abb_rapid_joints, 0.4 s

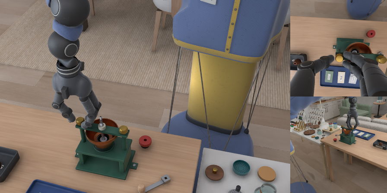R joints 125 37 -128 107 -68 22 55, 753 -258 185, -1 0 -100, -17 99 1, 25, tips 0 -24 177, 15 23 178, -15 23 178. Torso joints 583. Camera 1332 227 925, -68 -31 -67, -41 91 0
MoveAbsJ [125.3,37.4,-128.4,106.7,-67.7,22.1,54.7], vmax, fine, tool0;
g_MoveTo 25.1;
Set_thumb [0.0,-24.5,176.6];
Set_index [15.2,23.0,178.2];
Set_middle [-15.2,23.2,178.0];
Set_torso [582.6];

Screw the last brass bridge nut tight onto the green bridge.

MoveAbsJ [128.2,35.1,-133.2,107.1,-63.4,23.4,10.1], vmax, fine, tool0;
g_MoveTo 25.3;
Set_thumb [0.0,-24.0,176.6];
Set_index [15.2,22.2,178.2];
Set_middle [-15.2,23.3,178.0];
